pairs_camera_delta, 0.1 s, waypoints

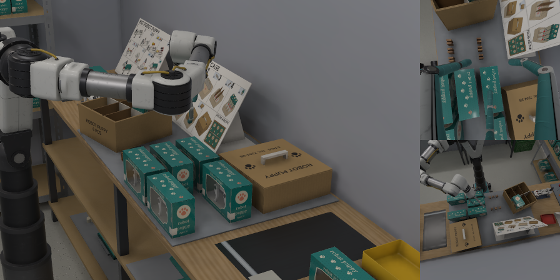R -89 -106 2168, -2 63 77, 99 13 -8, 97, tips 0 -55 199, 48 28 200, -48 28 200. Base. Camera 1044, 1 -91 -41

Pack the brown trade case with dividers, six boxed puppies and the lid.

position x=+50 y=+47 z=-78 rotation rx=+1.9 ry=+5.2 rz=+15.9 grip=+1 thumb thumb_x=+0 thumb_y=+0 thumb_z=+0 index index_x=+1 index_y=+0 index_z=+0 middle middle_x=+0 middle_y=+0 middle_z=+0 | base forward=+0 left=-1 turn_left=+0.0
